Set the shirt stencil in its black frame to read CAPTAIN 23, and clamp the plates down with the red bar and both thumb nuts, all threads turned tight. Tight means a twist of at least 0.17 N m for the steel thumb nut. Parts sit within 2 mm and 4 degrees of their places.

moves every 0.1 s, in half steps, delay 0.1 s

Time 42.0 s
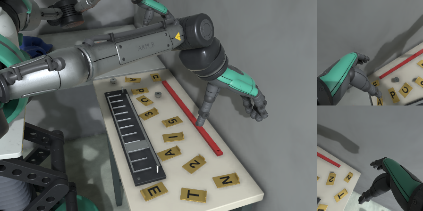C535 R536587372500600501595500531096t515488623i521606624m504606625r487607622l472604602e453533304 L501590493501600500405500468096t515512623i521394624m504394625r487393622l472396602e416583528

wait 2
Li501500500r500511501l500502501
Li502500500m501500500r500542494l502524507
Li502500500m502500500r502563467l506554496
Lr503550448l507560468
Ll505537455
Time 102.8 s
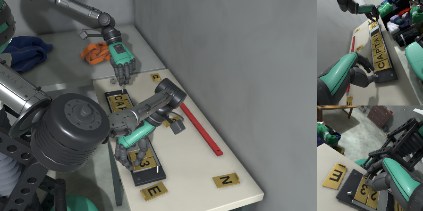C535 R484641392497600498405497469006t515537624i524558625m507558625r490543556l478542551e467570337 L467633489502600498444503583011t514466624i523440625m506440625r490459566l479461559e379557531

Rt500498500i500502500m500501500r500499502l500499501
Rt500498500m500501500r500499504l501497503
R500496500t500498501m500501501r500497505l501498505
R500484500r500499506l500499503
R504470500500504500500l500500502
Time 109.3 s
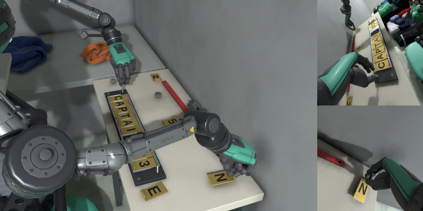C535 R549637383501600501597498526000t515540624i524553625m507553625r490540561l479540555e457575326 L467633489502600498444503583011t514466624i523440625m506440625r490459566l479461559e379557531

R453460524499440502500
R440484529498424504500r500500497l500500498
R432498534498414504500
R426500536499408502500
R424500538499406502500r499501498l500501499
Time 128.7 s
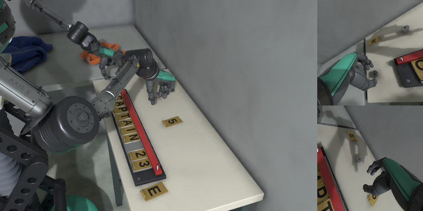C535 R501634466500600502558499582036t515521625i524572625m506572626r490540566l478540559e459583368 L455639511502600501417502444036t515479625i524428626m506428625r490460566l479461559e362556530

R501510587502480501500
R499526569502482501500e502472574
R499532543e501478550
R500520520501496498500
R501506503
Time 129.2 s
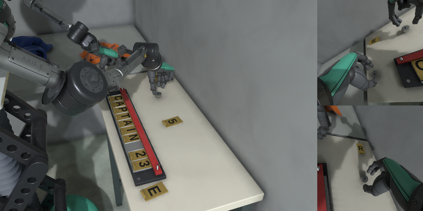C535 R501638484499600501546499589036t515521625i524572625m507572626r490540566l478540559e459577384 L455639511502600501417502444036t515479625i524428626m506428625r490460566l479461559e362556530

hold
hold
hold
R500510500 L500508500
R501518498e504496502 L500518500502502501500
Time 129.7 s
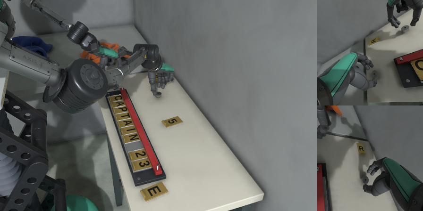C535 R501639484500600502545498589036t515521625i524572625m507572626r490540566l478540559e459577384 L455639511502600501417502444036t515479625i524428626m506428625r490460566l479461559e362556530

R499524497e506494502 L500524500
R501522498e505494504 L500522500
R500516500502500501500e502494505 L500516500
R500510500e503494503 L500510500
R500504500e504496502
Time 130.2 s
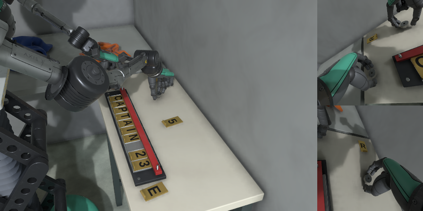C535 R501644484500600502545498589036t515521625i524572625m507572626r490540566l478540559e460575385 L455644512501600501417502445036t515479625i524428626m506428625r490460566l479461559e363560528

hold
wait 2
L500500500
hold
Rt500507500i500495500m500494500 Lt500494500i500507499m500505500
hold
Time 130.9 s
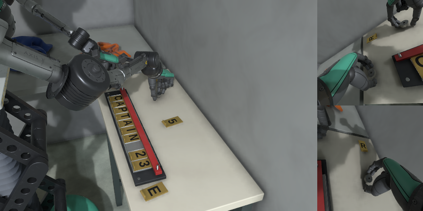C535 R501644484500600503545498589034t515522625i524571625m507571626r490540566l478540559e460575385 L455644512501600501417502445034t515477625i524429626m506429625r490460566l479461559e363560528

Rt500507500i500495500m500494500 Lt500495500i500506500m500505500
Rt500506500i500495500m500494500 Lt500495500i500504500m500505500
Rt500506500i500495500m500494500 Lt500495500i500505500m500505500
Rt500501499i500497500m500499499 Lt500500499i500503500m500505500
Rt500507498i500498499m500497498 Lt500497499m500501499
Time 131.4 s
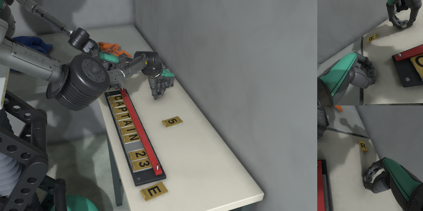C535 R501644484500600503545498589021t515528625i524564626m507564626r490540566l478540559e460575385 L455644512501600501417502445021t515472625i524436626m506436626r490460566l479461559e363560528

Rt501513496i499496498m499495497r500500497l501500498 Lt501490498i499503499m500502499r500500499l500500499
Rt501517495i499494498m499493497 Lt502484496i499505498m500504498r500500497l500500497
Ri499493498r500500497l501501497 Lt502485496i499507498m500506498
R500490500r500500497 L500490500t501485496i499509497m500507497r500500497
R500476500t502514496r500500497l500500498 L500476500t501486496r500500497l501499498
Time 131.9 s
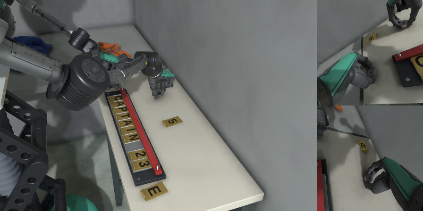C535 R501644484500600503545498589018t515531624i524565625m506564625r490540562l479540556e460575385 L455644512501600501417502445019t515470624i524436626m506436625r491460562l479461556e363559528

R501456487500498500500r500500497l500500498 L507454488501496498500l501499498
R500438468500490500500 L518434466501488498500i498508498r500500497l500499498
R502442442500482500500t501514496r500501497l500501498 L532440438500478500500
R502468418500476500500 L547466413499470502500r499499497l500500498
R501494403499470502500 L549494408500470500500e568604440
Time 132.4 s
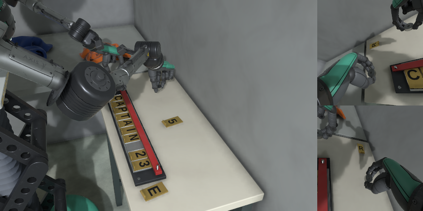C535 R501632474500600503536497593019t515531624i524565625m506564625r490541558l478541553e466575370 L461632501502600501425502434019t515470624i524437626m506436625r490459558l479459553e368567525

R501502394499466502500r499501498l500501498 L541510422502476501500l500499498
R502502392499466502500 L528514449502484501500
R498502391499466502500 L513508475500492500500r500499499
R498502391500466500500i499492498r500502499l500500499 L502502494
R500500392500466500500
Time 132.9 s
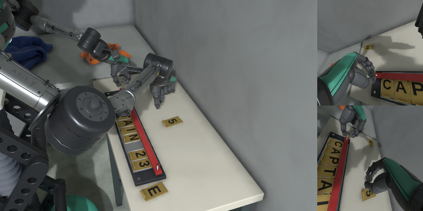C535 R501632447500600503507497600019t515531624i524565625m506564625r490542556l478542551e467573346 L467634489501600502434502425019t515470624i524437626m506436625r490458557l478458552e378580515

R500502392499466502500 Lt502486496r500498499l500500499
R500502392499466502500
R500502390499466502500
R500502390499466502500
R502502390499466502500
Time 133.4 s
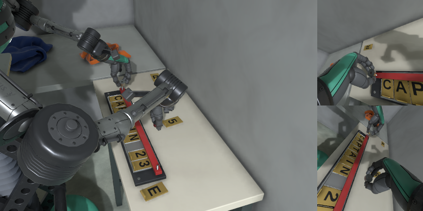C535 R501632419499600503478497597018t515531624i524565625m506564625r490543555l478542551e464569328 L467634489501600502434502425019t515470624i524437626m506436625r490457556l478458551e377580516

R500502392499464502500e488474450
R501502394499466502500
R502502397499468502500
R501504409500472500500
R500508426500476500500
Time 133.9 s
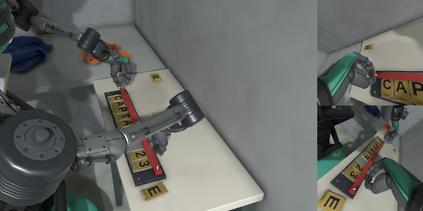C535 R501633394499600503451497587018t515531624i524565625m506564625r490543555l478542551e460563317 L467634489501600502434502425019t515470624i524437626m506436625r490457556l478458551e377580516

R498510452499484502500
hold
R500502494
hold
hold
R500498500497500501500 L498500499498500499500
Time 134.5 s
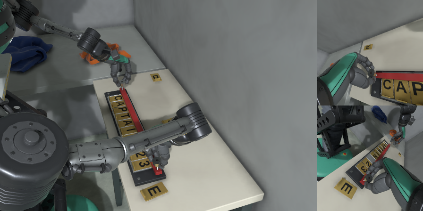C535 R501634388498600503445497583018t515531624i524565625m506564625r490543555l478542551e459563315 L467634489501600502434502425019t515470624i524437626m506436625r490457556l478458551e377580516

R500498500497500503500 L498502499497500497500
R502500501497500503500 L497504501497500497500
R500504500 L499506502
R500508500 L500508500
R498508499 L500508500
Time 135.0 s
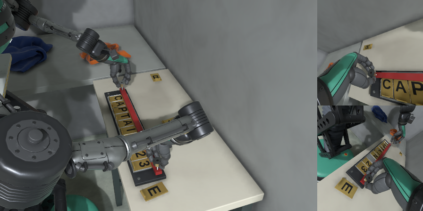C535 R501635387496600501445497584018t515531624i524565625m506564625r490543555l478542551e460563317 L467635490503600500434502425019t515470624i524437626m506436625r490457556l478458551e376580516

R500506500m501494499 L498506499
R500502500
hold
hold
R500504500500506500500 L500504500500506500500
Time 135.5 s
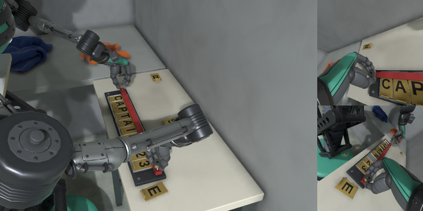C535 R501636388496600501445497584019t515531624i524565625m507564626r490543555l478542551e460564317 L467637489503600500434502425019t515470624i524437626m506436625r490457556l478458551e376580516

R500508500500514500500 L500508500500514500500
R499508497500534500500 L500508500500534500500
R499504497500552500500 L500504500500552500500
R499500497500564500500 L498500499498564499500
R499500497500564500500t503514496i498492497m499493497 L498500499498564499500
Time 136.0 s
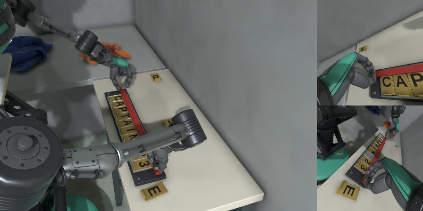C535 R501637387496600501470497595019t514531624i524564625m507564626r490543555l478542551e455562310 L467638490503600500416502446019t516470624i524437626m506436625r490457556l478458551e372573522

R498500499500544500500e485480474 L498500499500542500500
hold
hold
hold
Rt502511497i499494498m500495498 Lt500490497i499507498m500505499
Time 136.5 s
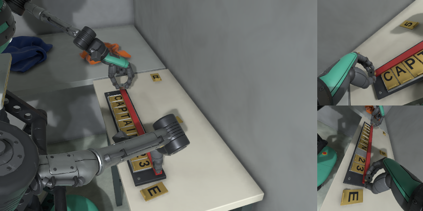C535 R501637387496600502494498600019t515530624i523565625m507564625r490543555l478542551e453559307 L467638490503600499405502468019t516470624i524436626m506436625r490457556l478458551e371568524

Rt501504499i500498499m500498499 Lt500497499i500502499m500502499
Rt500499500i500501500m500501500 Lt500501500i500499500m500499500
Rt500499500i500501500m500501500 Lt500501500i500499500
Rt500498500i500502500m500502500 Lt500502500i500498500m500498500
Rt500498500i500502500m500502500 Lt500502500i500498500m500498500
Rt500494500i500505500m500506500r500499501l500499501 Lt500506500i499493500m500494500r500501501l500501501
R500500500t500493500i500506500m500507500r500499502 Lt500506500m500492500r500501502
Ri500503501m500505500r500498506l501498505 Lm500494500r500502506l501502505
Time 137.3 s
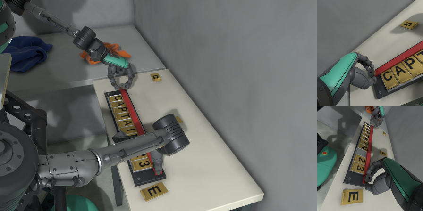C535 R501637387496600502494498600030t515525625i524570625m507569626r490542556l478541551e453559307 L467638489503600499405502467030t516475624i524430626m506430625r490457556l478459551e371568524

Rr500499504l501499503 Lm500499500r500501504l501501504
R497500503r500497504l501499505 L503500503r500502506
R484498517502492496500r500499505l501499504 L514498519502498501500t499501500r500501505l501501503
R469496533500484494500l501499504 L526498537504496502500
R472496542500480494500i500501500r500501503l500500502 L535498536504494502500l501501502e523500501
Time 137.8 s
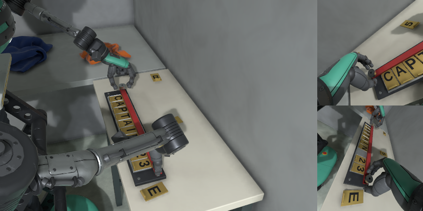C535 R499637389498600503491497600037t514521624i524572626m507573626r490540564l479539558e453560307 L469638492502600500406502467037t515479624i524427626m506427625r490460564l479461557e372569524

R484498543501480498500t501502500l500500501 L538498524502492501500r500500501l500500502
R504498538502480501500 L540500504500492500500t501494499
R519500532500480500500t498508499 L537500485498492499500t503492499
R533500514501480498500t495507499 L524500469499494497500t506491500
R538500496500478500500t492503499 L507500457501494498500t510494500
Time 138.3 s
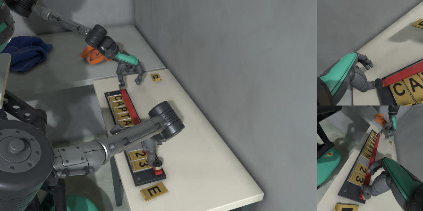C535 R497637399499600502474498596034t520523624i524573626m507573626r490540566l479539560e457564315 L476638495502600501408502461036t508478623i524427626m506428625r490460566l479461559e379572522

R530500476500478500500t493499500 L482502460500492500500t510499501
R515500463500480500500t496496501 L467502471500492500500t508504501
R495500459500480500500t500495501 L458502496500492500500t503506502
R480500466500480500500 L461500516500492500500t500507501
R466500477500480500500t504496501 L475500533500492500500t497506501
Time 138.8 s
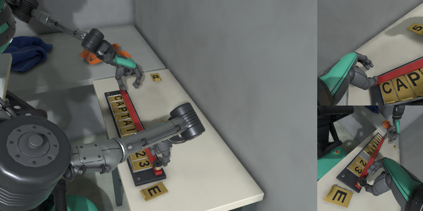C535 R501637392499600503456497590035t510523624i524573626m507573626r490540566l479539560e458564315 L472638489502600501410502456033t522475624i524427626m506428625r490460566l479461559e375573521

R458500491500480500500t506498500 L491500542500494500500t494505500
R459500511499480502500t508501500 L514500540502494501500t492501500
R465502527499480502500t507505500 L528500531502494501500t491495499
R485500537499480502500t504508500 L538500512500492500500t494491499
R504500538500480500500t501509499 L540500493498492499500t498488499
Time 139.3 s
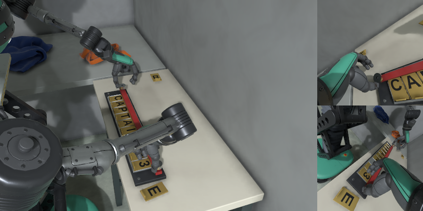C535 R492637392499600502441497581042t518515625i524573626m507573626r490540566l479539560e458565316 L472638497502600501413502450045t512488625i524427626m506428625r490460566l479461559e376573522

R523500529500480500500t498508499 L530498474498494499500t503488500
R533500514500478500500t494504499 L514498460501494498500t509490500
R536502491500478500500t492499500 L492500458500492500500t511496501e507514488
R530502474500480500500t493495501 L473502465500492500500t511503501
R514502460500480500500t495492501 L462502486500492500500t508509502
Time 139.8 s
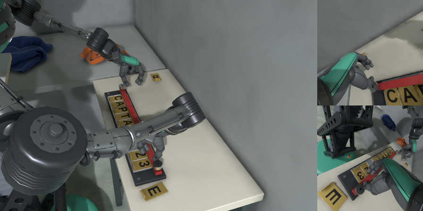C535 R498637396498600502427497569027t515530623i524573626m507573626r490540566l479539560e464566325 L475638491502600501416502445024t514466622i524427626m506428625r490460566l479461559e379576519

R496500457500480500500t499490501 L459504505500492500500t503513502
R479500463500480500500t502491501e498486480 L468504526499494502500t497515503
R463500474498480499500t506494501e494488478 L482504538499494502500t493515502
R457500493498480499500t508499501 L501504544502492501500t492511501
R460500512500480500500t507503501 L521502539502492501500t490502500
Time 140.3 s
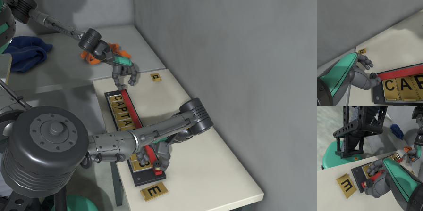C535 R495637387499600502416498555043t511514624i524573626m507573626r490540566l479539560e463564321 L469638494502600500420502440045t525487625i524427626m506428625r490460566l479461559e375574521

R473500528499480502500t505507500 L535500521500494500500t489494500
R489500537499480502500t501509500 L540500502501494498500t490486500
R509500536500478500500t498509499 L534498480501494498500t497482499
R525500528502478501500t493506499 L521498465501492498500t506480500
R537502509500480500500t492500500 L502498460498492499500t514482500
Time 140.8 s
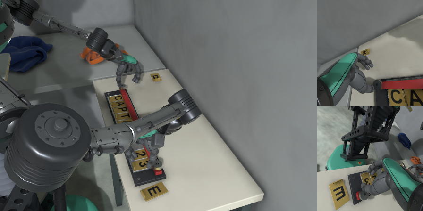C535 R491637393498600501408498539032t522526624i524573626m507573626r490540566l479539560e466566329 L474638496501600502423502436043t498485622i524427626m506428625r490460566l479461559e380578517

R539502490500480500500t493496501 L486500462498492499500t517489501
R530502469500480500500t495494501 L471500471498492499500t517499502
R515502459500480500500t498494501 L462500486498492499500t516510504
R495500455500480500500t501493501 L464502509499492502500t512519505
R478500460500480500500t505495501 L475502524499492502500t507527507e485482515
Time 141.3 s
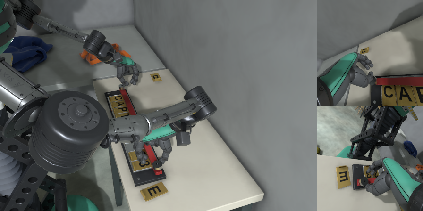C535 R498638389497600501403497522036t508522624i524573626m507573626r490540566l479539560e468565331 L471638493503600501428503431012t520454618i524427626m506428625r490460566l479461559e377578517

R462500476500480500500t507499500 L491504527499494502500t502532507
R456500490498480499500t508504500 L507506525499494502500t497535506
R460500512500478500500t506508499 L520508510499494502500t495534504
R471500527500478500500t502511499 L526508496499494502500t493531502
R491500537500480500500t498511499 L523510477499496502500t492527501
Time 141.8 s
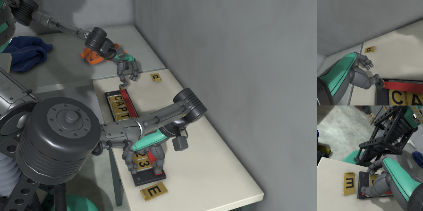C535 R491638385498600501400498504042t522516625i524573626m507573626r490540566l479539560e467565329 L473637499502600501433503426034t525476624i524427626m506428625r490460566l479461559e379578517

R509500536500480500500t493507499 L512510462499496502500t490523500
R527500524502478501500t491500500 L493508454500494500500t491522500
R536500506500478500500t491495501 L474508459500494500500t490521500
R536500487500480500500t494490502 L461504479502494501500t490512499
R529500473500480500500t498488502 L461500499500494500500t498492500
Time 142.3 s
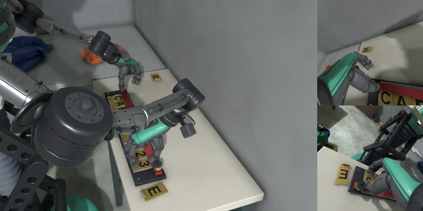C535 R495638391497600500401497486026t512531622i524573626m507573626r490540566l479539560e470566338 L472639491502600501437502423057t512499624i524427626m506428625r490460566l479461559e380582513

R516500461500480500500t502488502 L471500518500494500500t503482500
R501502455498480499500t507491502 L481500529500494500500t504482500
R482502460498480499500t510497502 L499500534500492500500t503488500
R468502472498480499500t511504501 L515498532500492500500t502494500e511492509
R462502493500480500500t509510500e497494481 L529498519500494500500t502495499
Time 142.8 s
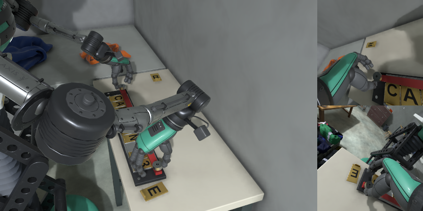C535 R496638382498600500405498468049t513509625i524573626m507573626r490540566l479539560e470564333 L468639497502600501442502419041t513483625i524427626m506428625r490460566l479461559e377579516

R465502511500480500500t504514499 L537498505500494500500t504493499
R479500530500478500500t498513499 L535498484500492500500t507493499
R495500537499478502500t494509499 L528498470500492500500t510495500
R516502535501478503500t492502500 L506502459500494500500t510501501
R531502524502480501500t491496500e518492540 L486502460500494500500t507507502
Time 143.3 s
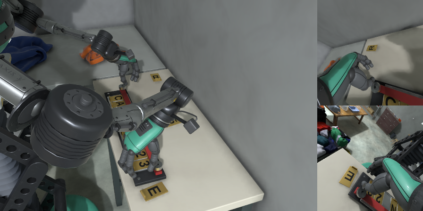C535 R491638386498600499412498452027t522531623i524573626m507573626r490540566l479539560e471564337 L474638496501600502446502416028t515470622i524427626m506428625r490460566l479461559e384583512

R547502513t492490501e521482539 L463504463t504509502
R556500502t495484503e518482534 L453504472t499511502
R542500498t501482503 L464504483t496511502
R521500496498500499500t507485503 Lt495505501
Rt505496501 Lt496500500
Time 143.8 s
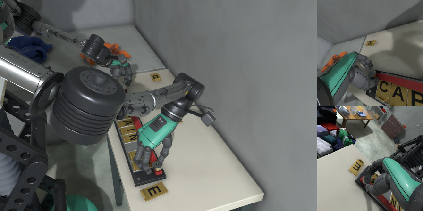C535 R500638388497600500416498446037t511520624i524573626m507573626r490540566l479539560e474561344 L467639490502600502448502415039t519481625i524427626m506428625r490460566l479461559e380583511

R500500500t503502500 Lt497497499
R497500497 L498498504
R491500479 L496498524
R484500461t500502500 L496500546t499500500
R474500459 L505500550
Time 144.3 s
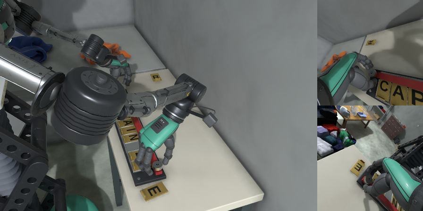C535 R499638385498600499416498446038t515520624i524573626m507573626r490540566l479539560e474561340 L466639492501600502448502415037t516479624i524427626m506428625r490460566l479461559e378582513

R467502471t501504500 L517500542
R460502488t503512500 L531498524t500495500
R459502505t502520499 L539498505t503493500
R465504522499500502500t500527499 L536498482t505493500
R476504531t495534498 L525498467t508496500
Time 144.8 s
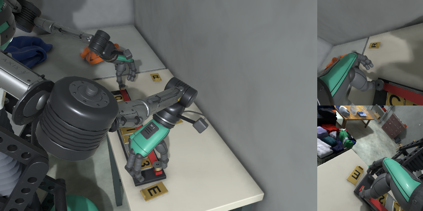C535 R494638382499600499416499446059t522499625i524573626m507573626r490540566l479539560e472561335 L472639500501600502448502415035t509477624i524427626m506428625r490460566l479461559e382582513

R492502534t493537497 L503498456t508501500
R509502530t488538495 L482498456t506505501
R525502519t485536493 L460498466t502506501e487502501
R533502509t483531493 L451500477t499505501
R520500504t484525493 L463500489t497505500
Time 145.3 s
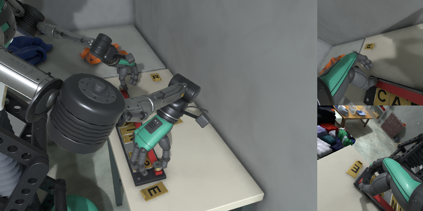C535 R499638387499600499415499447033t525525624i524573626m507573626r490540566l479539560e474562343 L470639490501600502448502415034t519477624i524427626m506428625r490460566l479461559e381584511

R504498506t486517494 L484498496t497502500
Rt487511495 Lt497500500
Rt487509496
Rt492502500i500495500m500497500 Lt499497500i500504499m500502500
Rt497494502i500493500m500494500 Lt500495500i500507499m500505500
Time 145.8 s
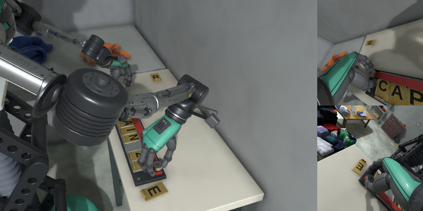C535 R502639387498600499415498447024t516534622i524572626m507573626r490540566l479539560e474562344 L467639489501600502448502415036t515479624i524427626m506428625r490460566l479461559e380583511

Rt499493502i500493500 Lt500495500i500506500
Rt500495501i500493500m500494500 Lt500496500i500504500m500505500
Ri500493499m500494499 Lt500496500i500504500m500505500
Rm500494499 Lt500496500i501500500m500505500
Ri500499499m500495500 Lt500496500i500499500m500505500
